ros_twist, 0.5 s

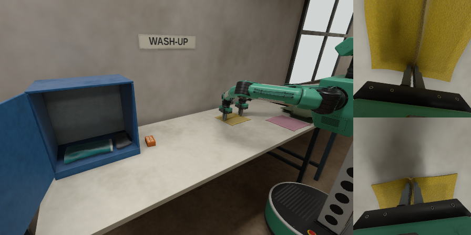R 711 59 16, 0 1 -100, -100 -4 0, 8. L 709 270 16, 0 0 -100, -100 -3 0, 6. Base. Camera -249 1349 607, 79 -48 -38, -52 -85 0

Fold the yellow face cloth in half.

right_twist: {linear: {x: 0.024, y: -0.001, z: 0.121}, angular: {x: 0.00, y: -0.23, z: -0.03}}
right_gripper: {position: 0.002}
left_twist: {linear: {x: 0.030, y: -0.001, z: 0.125}, angular: {x: 0.00, y: -0.23, z: -0.03}}
left_gripper: {position: 0.001}
cmd_vel: {linear: {x: 0.000, y: 0.000}, angular: {z: 0.000}}
